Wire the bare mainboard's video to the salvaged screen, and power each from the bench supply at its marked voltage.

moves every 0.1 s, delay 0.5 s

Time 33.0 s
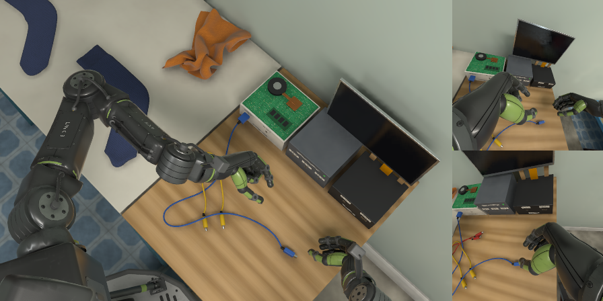C569 R557798304432565534570544556026t515526624i521567625m504567626r488568622l472570609e522765216 L524769330558563448445482418016t515475625i515431625m507457574r490460566l479460559e427755383

hold
R504495498499504499500 L501508495502499500500 B500500500
R510491497499509499500 L503518490505498501500
R515488495498514498500 L505528485508496501500
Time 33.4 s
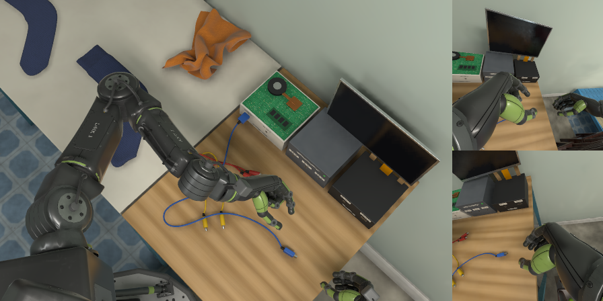C569 R562798287437565542577544547026t515526624i521567625m504567626r488568622l472570609e517765204 L533769317551563441436483425016t515475625i515431625m507457574r490460566l479460559e443755382

R518486495498517498500 L507536483509495501500
R519486496498518498500 L507540481510495501500
R519488497497518498500 L507541482511494501500e522527474
R519491497497518499500 L506541484509495501500e517523477
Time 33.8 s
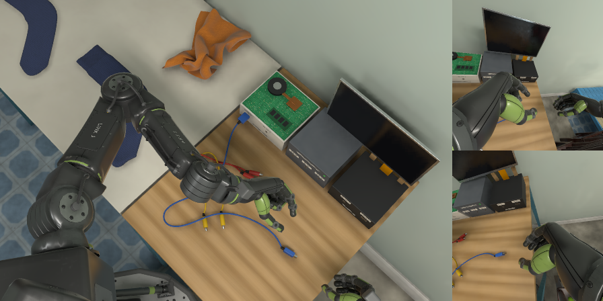C569 R563798286438565544578544544026t515526624i521567625m504567626r488568622l472570609e517765204 L533770316551564442436483425016t515475625i515431625m507457574r490460566l479460559e445756381

R519493497497518499500 L505539487507497501500e509520481
R519497497496518499500 L502536493504498500500e501517487
R519499497496518499500 L500532497e495512493
R519501497497518499500 L499526499
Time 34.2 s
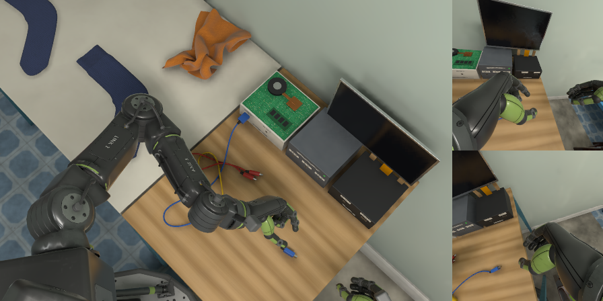C569 R572793285452568555587543523026t515526624i521567625m504567626r488568622l472570609e518763201 L537785310552571454441492420016t515475625i515431625m507457574r490460566l479460559e454767373

R519502498497518499500 L499518499500500500500
R518506497496517500500 L499509499
R517506498496516500500
R514505498497513500500
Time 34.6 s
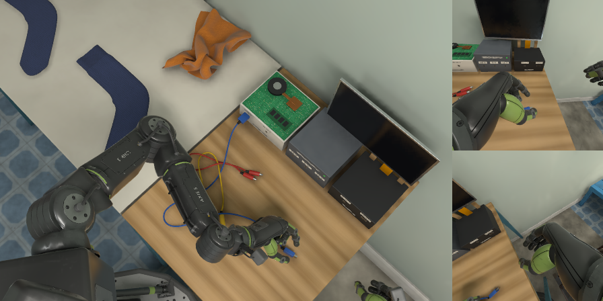C569 R581791284469572562591542497026t515526624i521567625m504567626r488568622l472570609e519760202 L539802305554576464445500417016t515475625i515431625m507457574r490460566l479460559e458776365

R509503498498509500500
R504501498499505500500
R500499499
hold
